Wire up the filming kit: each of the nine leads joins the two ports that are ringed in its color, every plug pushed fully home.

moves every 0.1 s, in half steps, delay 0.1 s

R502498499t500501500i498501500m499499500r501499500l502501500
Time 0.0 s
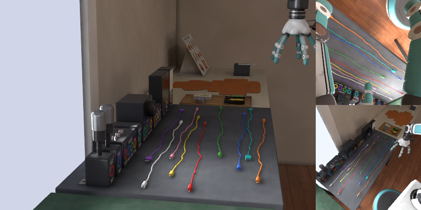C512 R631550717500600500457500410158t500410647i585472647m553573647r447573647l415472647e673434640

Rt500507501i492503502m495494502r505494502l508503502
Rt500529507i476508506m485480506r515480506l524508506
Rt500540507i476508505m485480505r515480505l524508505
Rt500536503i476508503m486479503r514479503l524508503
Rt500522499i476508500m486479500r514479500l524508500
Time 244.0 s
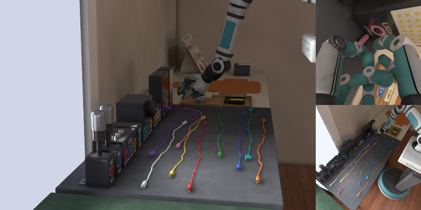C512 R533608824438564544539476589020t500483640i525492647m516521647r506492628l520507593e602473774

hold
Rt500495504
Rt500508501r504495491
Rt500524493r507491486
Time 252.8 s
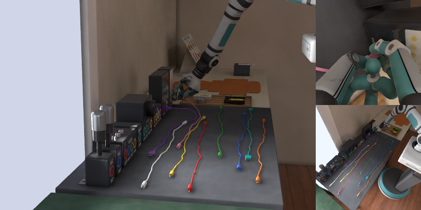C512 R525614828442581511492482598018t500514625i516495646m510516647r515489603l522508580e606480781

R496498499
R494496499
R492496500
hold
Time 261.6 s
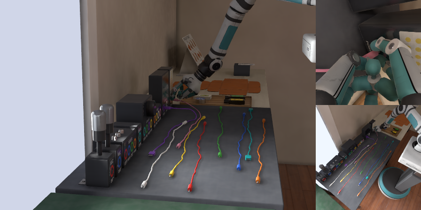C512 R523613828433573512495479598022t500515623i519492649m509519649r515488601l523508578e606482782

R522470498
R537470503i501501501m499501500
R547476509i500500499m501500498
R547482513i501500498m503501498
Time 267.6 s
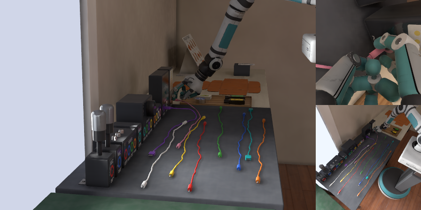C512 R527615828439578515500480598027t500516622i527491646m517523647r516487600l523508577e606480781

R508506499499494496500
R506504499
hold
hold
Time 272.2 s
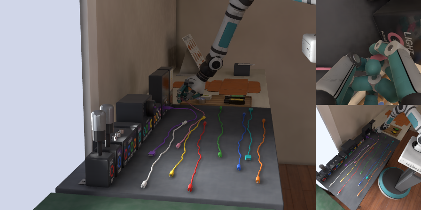C512 R531616826445581521510481598020t500517620i515496646m509513647r516487599l523508577e605477779

R504520497
R502512500
R502502500
hold
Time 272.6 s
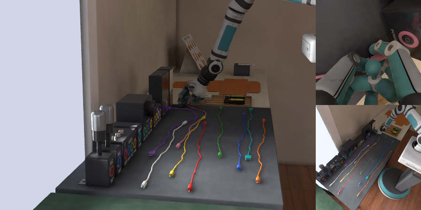C512 R532621826446581523513482597020t500517621i515496646m509513647r516487599l523508577e604480780

hold
Ri510496500m506508500
hold
hold
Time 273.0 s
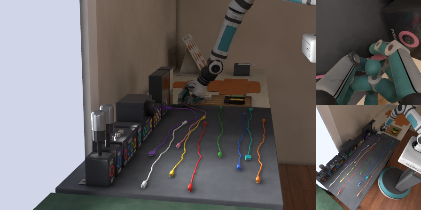C512 R532620826446581523513481597021t500517620i517495646m510515647r516487599l523508577e604480780

hold
hold
hold
hold
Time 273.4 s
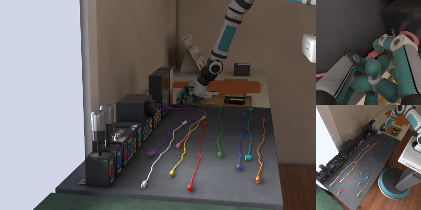C512 R532620826446581523513481597026t500517621i525492646m515521647r516487599l523508576e604480780

hold
hold
R504484499500500502500
R506470497501500504500
R513462495504500509500
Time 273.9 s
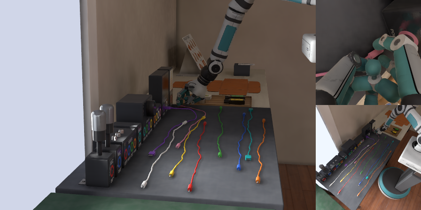C512 R533618826445581523513481597027t500517621i525492646m515521647r516487599l523508576e605478779

R523466494505500513500
R524470496505500513500
R520478496504500511500
R510488498503500507500
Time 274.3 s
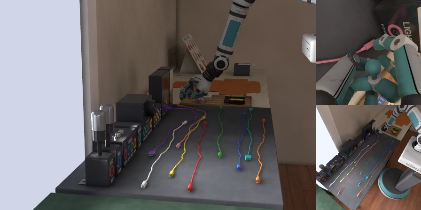C512 R536612825439576525515480597027t500517620i525492646m515521647r516487599l523508576e607473780

R504496499
hold
hold
Rt500487516r493500513
Rt500478517r492501514
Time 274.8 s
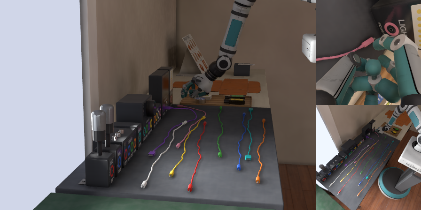C512 R537611825437573526515479597027t500517621i525492646m515521647r516487599l523508576e608472780

Rt500480513r493502514
Rt500483506r496502511
Rt500484504r499502508
Rr499502507
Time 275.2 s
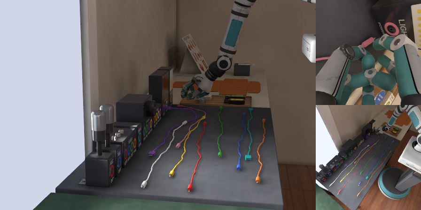C512 R537611825437573526515479597016t500493638i525492646m515521647r508489619l520507590e608472780

Rt500493501r498502508
Rt500498499r498502507
Rt500498501r498503507
Rt500492507
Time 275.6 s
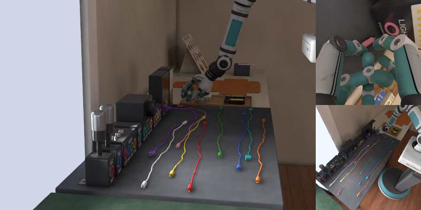C512 R537611825437573526515479597020t500483640i525492646m515521647r506491627l520507593e608472780

hold
Rt500495504r499501502
Rt500509501r503495491
Rt500524493r507491486
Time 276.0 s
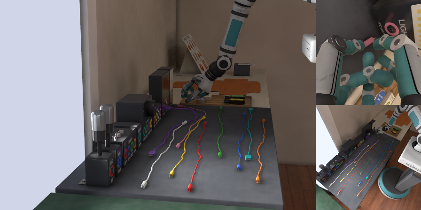C512 R537611825437573526515479597023t500476647i525492646m515521647r505493631l520507593e608472780

Rt500532481r507491485
Rt500533469r505494486
Rt500529467r502494488
Rt500524471r500494489
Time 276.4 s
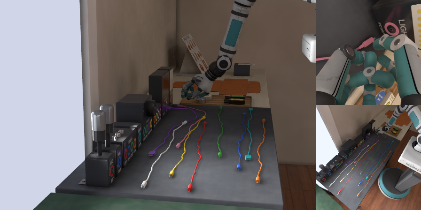C512 R537611825437573526515479597016t500504633i525492646m515521647r514488616l521507589e608472780

Rt500522469r499493488
Rr499493488
Rt500519474r499493488
Rt500518474r499493487
Rr499493487
Rt500518473r499493486
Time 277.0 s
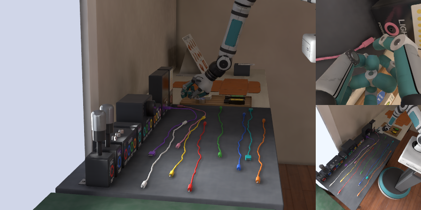C512 R537611825437573526515479597020t500510629i525492646m515521647r514490610l521508586e608472780

Rt500518472r499492485
R500500500t500517472r499492485
R489514504503504504500t500517475
R477528506503508506500r499493485
R475538507503508506500
R483538505501506504500t500517474
